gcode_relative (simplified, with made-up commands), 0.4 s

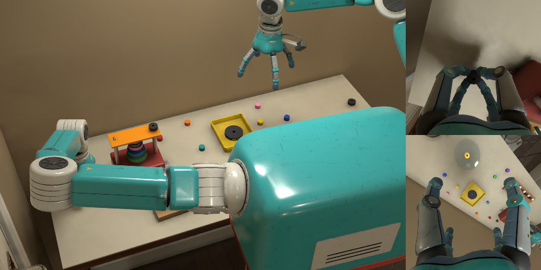R 419 11 306, 0 0 -100, 0 100 0, 126, tips 0 -73 123, 72 0 123, 0 72 123, -72 0 123. L 367 542 39, 0 -1 -100, 99 -14 0, 19, tips 0 17 122, 16 0 122, 0 -16 122, -17 0 122. Base. Camera -665 475 1230, 68 -18 -71, -26 -97 0

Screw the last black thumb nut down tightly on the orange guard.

T2 G91 G1 X5.6 Y-14.4 Z76.1 A0.0 B0.4 C45.8 S4.0
T2 M100 (thumb) 0.0 -1.8 -1.8
T2 M100 (index) -2.7 0.0 -1.7
T2 M100 (middle) 0.0 2.8 -2.7
T2 M100 (ring) 3.0 0.0 -1.9
